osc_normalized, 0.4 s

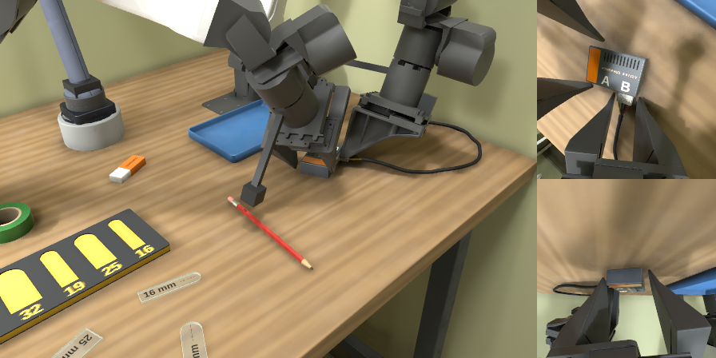R 343 175 818, -14 62 -77, -92 -36 -12, 56. L 352 244 820, -3 -39 -92, -39 85 -35, 30. Camera 765 -277 1205, -63 55 -55, 67 74 -3

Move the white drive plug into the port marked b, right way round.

[-0.005, -0.027, 0.000, -0.025, 0.008, 0.011, -0.50, -0.003, 0.079, 0.116, -0.004, 0.020, 0.004, 0.21]
